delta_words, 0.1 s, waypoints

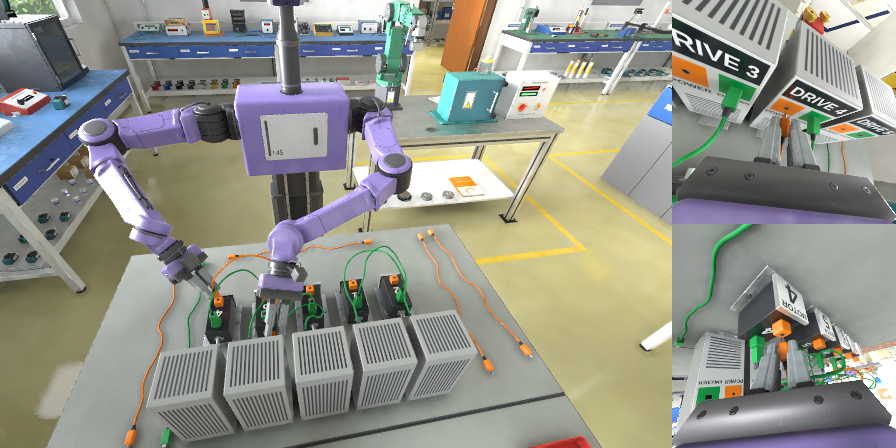R -314 670 483, 60 74 -29, 43 0 90, 15. L -122 626 344, -10 63 -77, -92 -34 -16, 15. Base. Camera 787, 2 66 75, 100 -2 0

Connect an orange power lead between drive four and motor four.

R down 3 close 15 L up 1 near 6 close 15 B500500500
